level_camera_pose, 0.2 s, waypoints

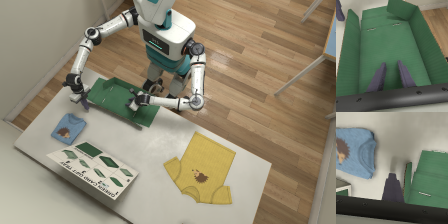R -529 1151 476, -3 96 -28, 43 27 86, 0. L -251 1177 531, -55 79 28, 46 1 89, 35. Base. Camera 1196, 2 93 36, 100 -3 0
R368788369497596472543527586000 L437794383445579528546501589035 B500500500

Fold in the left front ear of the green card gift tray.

R367791374496596472544527586000 L438796383446579528547501588035
